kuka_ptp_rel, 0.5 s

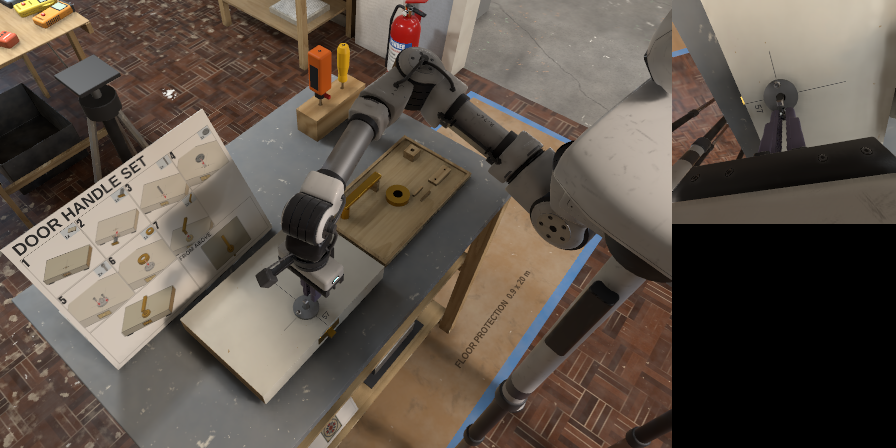R joints -2 105 -88 112 -76 86 15, 469 392 93, 0 1 -100, 99 16 0, 8. Torso joints 608. Base. Camera 92 652 926, 45 -38 -81, -64 -77 0

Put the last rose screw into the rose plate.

PTP_REL {A1 -0.08, A2 -0.38, A3 -0.63, A4 0.18, A5 -0.60, A6 -0.47, A7 0.14}
GRIP(0.0)
